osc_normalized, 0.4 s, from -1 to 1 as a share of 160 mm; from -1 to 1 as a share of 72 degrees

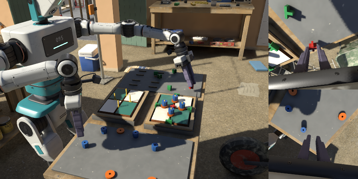R 478 -321 126, 0 0 -100, 60 -80 0, 18. L 733 313 62, 38 -9 -92, 22 97 0, 25. Camera 969 -827 659, -40 78 -48, 90 44 -4

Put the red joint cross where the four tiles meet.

[0.000, 0.000, 0.000, 0.000, 0.000, 0.000, 0.72, -0.337, -0.315, 0.369, -0.002, -0.003, 0.055, 0.99]
